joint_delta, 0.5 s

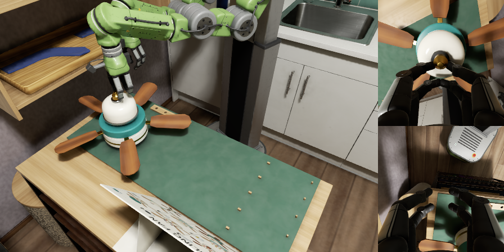R joints -6 -23 80 60 108 162 -3, 462 -156 138, 0 0 -100, -45 89 0, 31, tips 18 -24 146, 18 23 146, -18 23 146, -18 -23 146. L joints -9 33 60 17 124 142 -142, 629 109 216, -1 0 -100, -10 -100 0, 17, tips 19 15 144, 18 -17 145, -18 -5 140, -18 4 139. Torso joints 751. Base. Camera 888 878 786, -41 -59 -69, -81 59 -3

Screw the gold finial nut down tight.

R501501499500501499499501t500500500i500500500m500500500r500500500 L505511511467521474371483t499468481i500546467m500531478r500470478 B500500500
